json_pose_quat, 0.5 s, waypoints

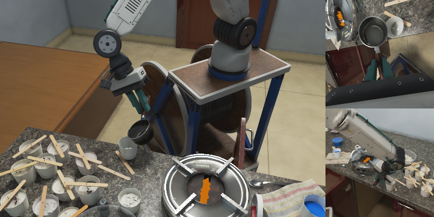R 391 -523 123, 44 25 -86, -58 -65 -49, 16. Camera 1007 -814 666, -67 40 -62, 50 86 0
{"arm": {"position": [0.391, -0.523, 0.123], "rotation": [0.207, -0.893, 0.365, -0.163], "gripper": 0.016}}

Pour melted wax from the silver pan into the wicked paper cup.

{"arm": {"position": [0.388, -0.528, 0.125], "rotation": [0.265, -0.873, 0.368, -0.179], "gripper": 0.000}}
